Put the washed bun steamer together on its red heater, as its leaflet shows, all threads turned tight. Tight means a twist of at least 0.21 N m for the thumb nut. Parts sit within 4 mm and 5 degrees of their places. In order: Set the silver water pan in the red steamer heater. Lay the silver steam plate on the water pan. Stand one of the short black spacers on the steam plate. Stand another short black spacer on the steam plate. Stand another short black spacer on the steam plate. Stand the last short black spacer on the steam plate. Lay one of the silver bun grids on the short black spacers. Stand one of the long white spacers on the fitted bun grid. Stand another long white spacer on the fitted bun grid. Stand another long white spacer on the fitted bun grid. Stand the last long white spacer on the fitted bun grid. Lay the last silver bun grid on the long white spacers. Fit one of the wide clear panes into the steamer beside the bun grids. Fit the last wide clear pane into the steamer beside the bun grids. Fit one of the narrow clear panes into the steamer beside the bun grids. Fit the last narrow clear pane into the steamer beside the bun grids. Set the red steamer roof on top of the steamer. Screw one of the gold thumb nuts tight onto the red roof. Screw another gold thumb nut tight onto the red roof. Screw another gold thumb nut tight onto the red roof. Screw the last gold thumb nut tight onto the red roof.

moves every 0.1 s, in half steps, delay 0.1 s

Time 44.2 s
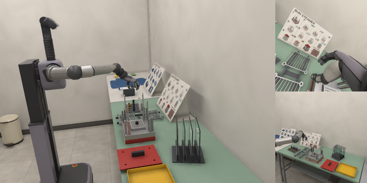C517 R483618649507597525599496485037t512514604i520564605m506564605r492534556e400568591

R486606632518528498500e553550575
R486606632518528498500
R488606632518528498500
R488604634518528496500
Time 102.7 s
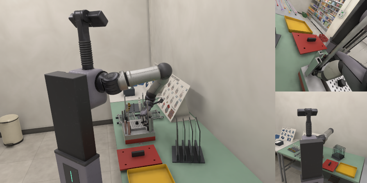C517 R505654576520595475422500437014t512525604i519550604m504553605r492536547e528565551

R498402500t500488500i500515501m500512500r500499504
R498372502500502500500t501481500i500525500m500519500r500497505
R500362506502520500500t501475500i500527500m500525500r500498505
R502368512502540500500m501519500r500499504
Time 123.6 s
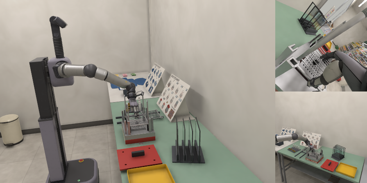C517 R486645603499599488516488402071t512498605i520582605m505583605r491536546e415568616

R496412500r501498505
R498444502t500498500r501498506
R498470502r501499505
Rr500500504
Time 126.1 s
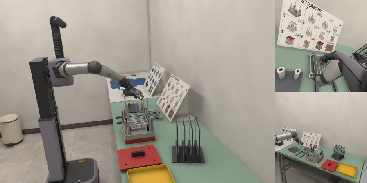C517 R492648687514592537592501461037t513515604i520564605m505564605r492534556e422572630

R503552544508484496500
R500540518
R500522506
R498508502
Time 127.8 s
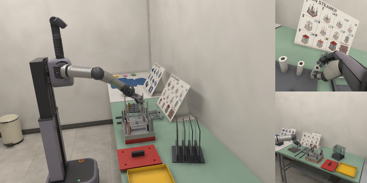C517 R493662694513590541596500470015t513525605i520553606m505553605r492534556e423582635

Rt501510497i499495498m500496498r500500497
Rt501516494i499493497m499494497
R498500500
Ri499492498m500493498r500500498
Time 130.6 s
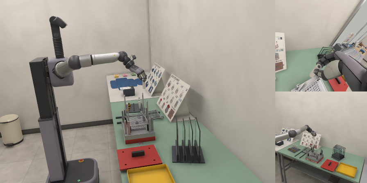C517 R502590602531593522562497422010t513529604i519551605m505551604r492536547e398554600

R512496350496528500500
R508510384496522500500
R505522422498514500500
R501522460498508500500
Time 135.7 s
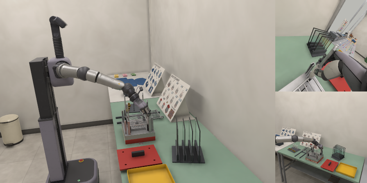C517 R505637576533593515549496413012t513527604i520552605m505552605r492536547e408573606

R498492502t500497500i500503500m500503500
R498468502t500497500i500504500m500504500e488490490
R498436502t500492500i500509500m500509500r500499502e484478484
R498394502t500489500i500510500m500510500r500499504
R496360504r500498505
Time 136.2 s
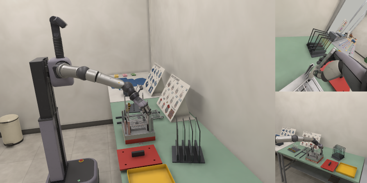C517 R505634576533593514549496413020t512524604i520556605m505556605r492536547e407572604

R496342516r500499505
R493342536502498498500r500499504
R489372576r500500503e472448488
R486410616502498498500e476458490
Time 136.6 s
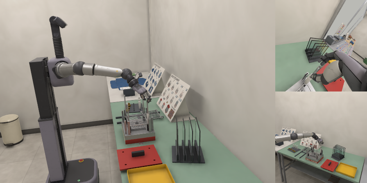C517 R505611578533593515549496413036t512515604i520564605m505564605r492534553e403563602

R484450648502498498500e484468496
R483474664502498498500
R481490672502498498500
R481496672502498498500
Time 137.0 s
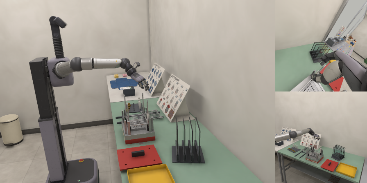C517 R502600601534592516550497413037t512514604i520564605m505564605r492534555e400555602

R481498672502498498500e525476536
R481500672504498498500
R481506672
R481516672504496498500
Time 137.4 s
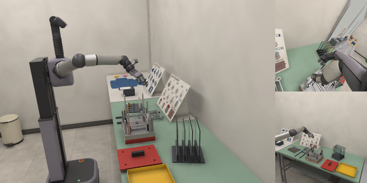C517 R500600629535592518551497414037t512514604i520564605m505564605r492534555e405551609

R483532668e549488573
R483548664e551500579
R483568656502498498500
R484584648504498498500
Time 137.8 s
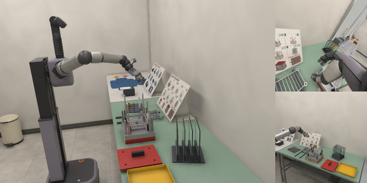C517 R497605655536591519552498414037t512514604i520564605m505564605r492534555e413550621

R484598640
R484608634
R484614630502498498500e546560603
R486616628502498498500e538570603
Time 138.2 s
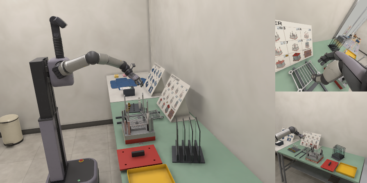C517 R495621677536591521552499415037t512514604i520564605m505564605r492534555e421556637

R486616626502496498500e530578608
R486614624e520584612
R486610612502498498500
R486602594
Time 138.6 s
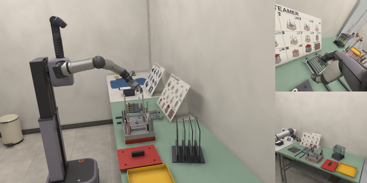C517 R493637695537590522553499415037t512514604i520564605m505564605r492534555e425565650

R489592564502498498500
R493576536
R496550514
hold
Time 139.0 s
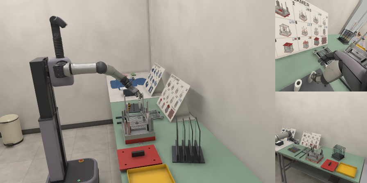C517 R492654707537590523554499416037t512514604i520564605m505564605r492534555e424579664

R498508502
hold
hold
hold
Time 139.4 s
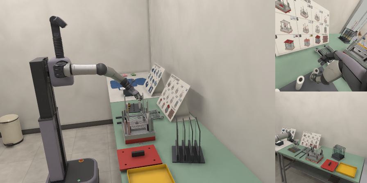C517 R492656708537590523554500416037t512514604i520564605m505564605r492534555e424580665

R498498500
hold
R498498498
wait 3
R498524498t500504500i500497500m500497500
R498544496502502500500t500512500i500489500m500489500
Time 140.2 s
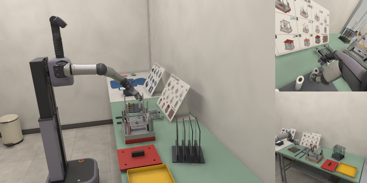C517 R492656707537590524554500416037t512514604i520564605m505564605r492534555e424580665

R498544498i500489500
R500526498t500510500i500489500m500489500
R500510500500500500500t500503500i500499500m501500500
R498502500t501503499i500498499m500498499
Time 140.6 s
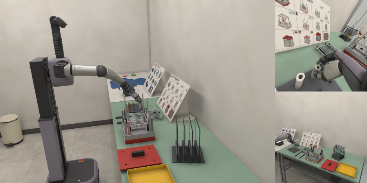C517 R492662707537590524553500415014t512526604i520552605m505553605r492534555e424584666

Rt501509497i499496498m500496498r500500498
Rt502514495i499493498m499493497
Rt501510497i499495499m500495498r500500497
R498492500t501510497i499495499m500494498
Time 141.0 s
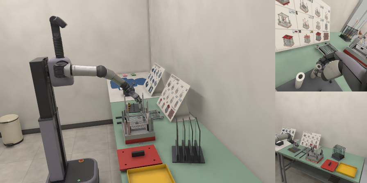C517 R492663707537590524554500416011t513528603i520551604m505552604r492534553e424584666

R498468500t501510497i499494498r500500498
R498436498t501511496r500500498e508456476
R496400482500504500500t501512496i499493498m500493498r500500498
R493380460500508500500t501513496r500500498
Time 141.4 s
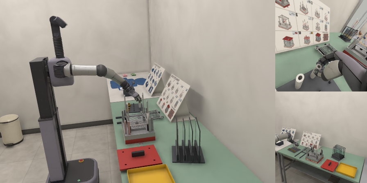C517 R492657706537590524554500416011t513528603i520551604m505552604r492534551e425578663

R487386420500516502500r500500498e505414414
R482404384498524502500r500501498e496424396
R478420358498528504500e488434384
R475428346498530504500e478438382
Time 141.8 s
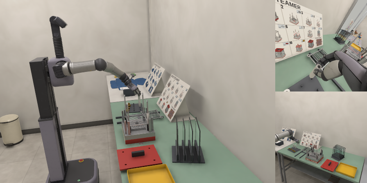C517 R490640693538590520546500411010t513528604i520551605m506552605r492535548e425565648

R473432342498532504500e470446384
R473434342498532504500m499493497r500501499e462454387
R473434342498532504500e456462391
R475434342498532504500e450466397
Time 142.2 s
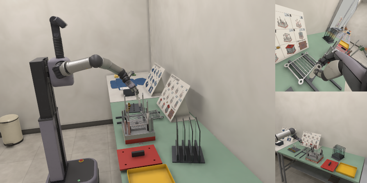C517 R487629668540591513530500405010t513528604i520551605m505552605r492536548e419557630

R475434344498532502500e444472401
R475434344498532502500e440480407
R475434344498532504500e439486413
R475434344498532504500e439492421
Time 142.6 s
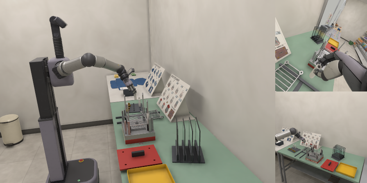C517 R484619642540592505513500401010t513528604i520551605m505551605r492536547e410553614

R475434344498532504500e437496427
R475434344498532504500e439500435
R475434342498532504500e443504443
R477434344498532502500t500513496e447506451
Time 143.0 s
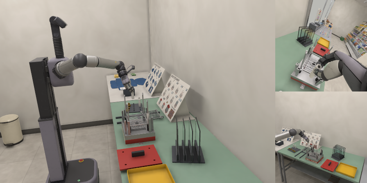C517 R480609617538592498496500400010t513528604i520551605m505551605r492536547e400553603

R477434344496532502500e455508461
R477434344496532502500e463508469
R477436344496532504500
R478440352498532504500
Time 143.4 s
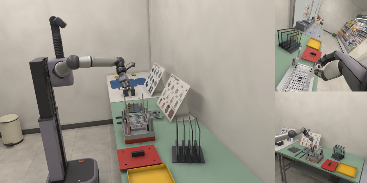C517 R478600594536593491480499402010t512528604i520551605m505552605r492536547e395554598

R480464382498526502500
R485488416498518500500
R491504454498510500500
hold
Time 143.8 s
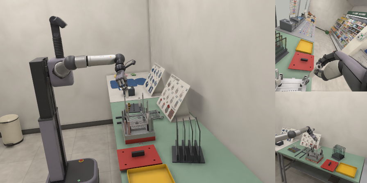C517 R474593572533593485465498406010t512528604i520551605m505552605r492536547e392554596

hold
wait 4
R500498504
hold
hold
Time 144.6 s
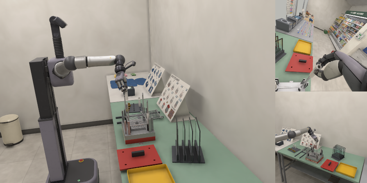C517 R474594571532593485464497407010t512528604i520551605m505552605r492536547e393554596

hold
R500510504500500502500
R502520504500500504500
R502526504
R500524502
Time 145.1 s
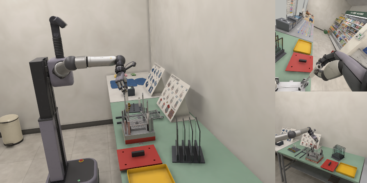C517 R475596571532594485464497407010t512528604i520551605m505552605r492536547e393554597

R498520502
R498518502
hold
hold
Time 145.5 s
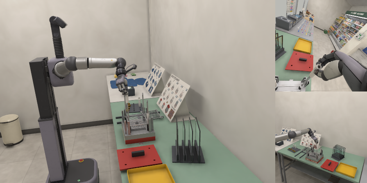C517 R475600571531594485464496407010t512528604i520551605m505552605r492536547e394555597

hold
hold
hold
R498510502500498498500
R498524502
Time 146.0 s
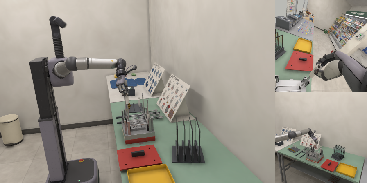C517 R475600571531594485464496407010t512528604i520551605m505552605r492536547e394556597

R498546502
R498568502498500498500
R498588502e508532496
R498604502
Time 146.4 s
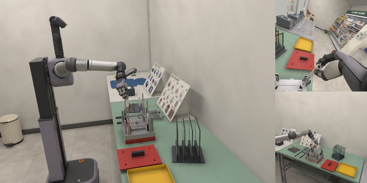C517 R475608571532594484465496406010t512528604i520551605m505552605r492536547e394558596

R498614502
R498614502
R498598502
R498578502m500492496
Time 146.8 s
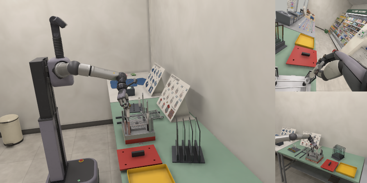C517 R475624571532593484465496407010t512528604i520551605m505552605r492536547e397562597

R496558502
R496544502
R498528502t500508498i499496499m500495498
hold
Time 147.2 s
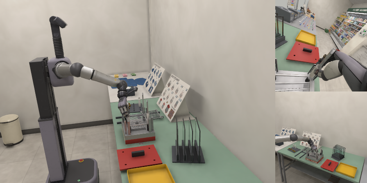C517 R475636571532593484465496407010t512528604i520550605m505551604r492536547e400566598

hold
Rt500509497
Rt501511496i500495498m500494497
Rt501513495i499494498m500493497
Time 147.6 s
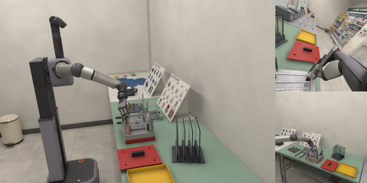C517 R475637571532593484465496407011t512528604i519551605m505551604r492536547e400566599

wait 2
R498500502t500506498i500497499m500496499
R498498502t500500501i501500500m500499500
Rt500498500i500501500m500501500
R500494502t500498500i500503500m500503500
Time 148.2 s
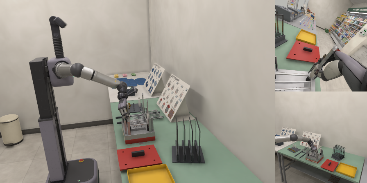C517 R475637571532593484465496407012t512527604i520551605m505552605r492536547e400566598

R500472500t500497500i500504500m500504500
R500438502t500492500i500509500m500509500r500499502
R498396502500498498500t500490500i500511500m500510500r500499504e470476480
R496362502500496498500t500491500r500498505e460470477
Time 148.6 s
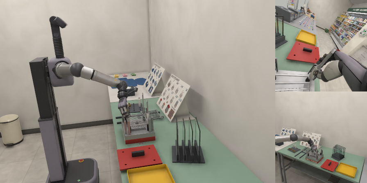C517 R475632571532593484465496407023t512522604i520557605m505558605r492535548e398564597

R498342506500492498500r500499505e460468479
R498340518500488500500r500499504
R503370556500478500500r500500503
R508410596500468500500
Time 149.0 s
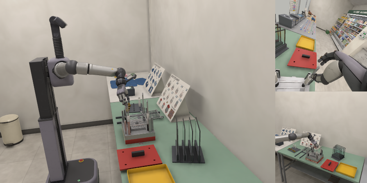C517 R475608573534593486469497405037t512515604i520564605m505564605r492534554e392558594

R512464630502460498500
R516508648502458498500
R517538656502456498500
R517552658502456498500e530498522
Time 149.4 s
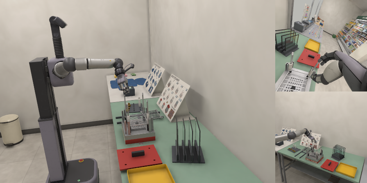C517 R477602592537593494490498401037t512515604i520564605m505564605r492534555e392555596

R517558658502456498500
R517558658504458498500
R517558658504458498500
R515558660504456498500
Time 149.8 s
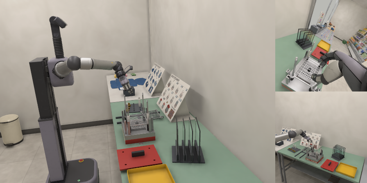C517 R480610614538592502510498401037t512515604i520564605m505564605r492534555e397555599

R515558660504456498500e557500557
R515558658504456498500e559506563
R517558658504456498500e561512571
R517558658502456498500e559514577
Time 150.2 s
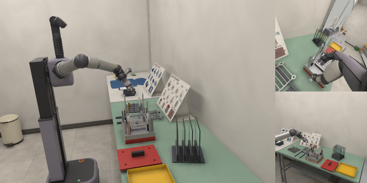C517 R483620640537592513534499406037t512515604i520564605m505564605r492534555e406554609

R517556660502456498500e559520585
R517556660502456498500e555526587
R517556660504458498500
R517556658504456498500
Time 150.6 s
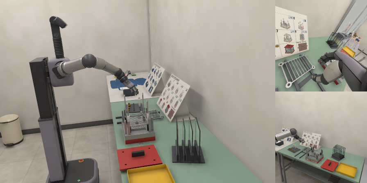C517 R486630668533591523557500418037t512515604i520564605m505564605r492534555e418558626

R517558658504456498500
R517558658502456496500
R517556660502458496500
R517556656502458498500e520558604
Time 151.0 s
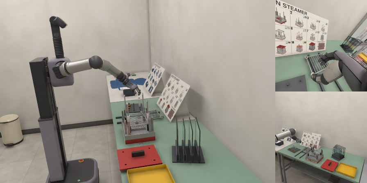C517 R489640693528591532575500434037t512515604i520564605m505564605r492534555e424564642

R514558642502462498500e512564596
R512562620502468498500e505570584
R507564582502478498500e499562564
R505562546502486498500
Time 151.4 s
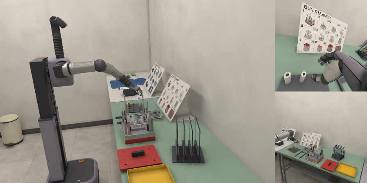C517 R491649716521590537587500451037t512515604i520564605m505564605r492534555e425574657

R502544518
hold
hold
R498500500
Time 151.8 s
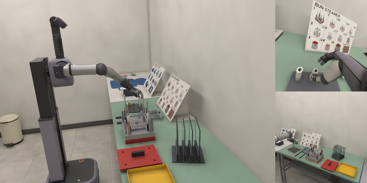C517 R492656719520590539589500454037t512515604i520564605m505564605r492534555e425579659

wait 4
R498498498
hold
hold
hold
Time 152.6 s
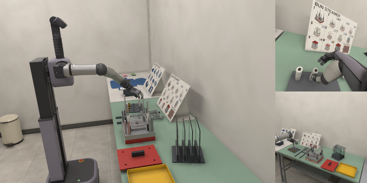C517 R492657719520590539589500454037t512515604i520564605m505564605r492534555e425579659

hold
R498520502t501508500i500493500m500493500
R498540502500502500500t501512500i500489500m500489500
R498542502i500489500m500489500
Rt500510500i500489500m500489500
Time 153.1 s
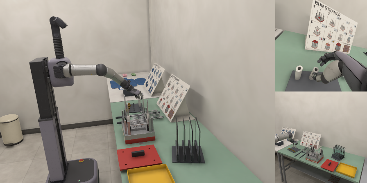C517 R492660719520590539589500454022t513522604i520557605m505557605r492534555e425582661

R498510502t500501500i499500500m500499500
Rt500506498i499498499m500498499r500500499
Rt501512496i499496498m500497498r500500497
Rt501514495i499493498m500494497
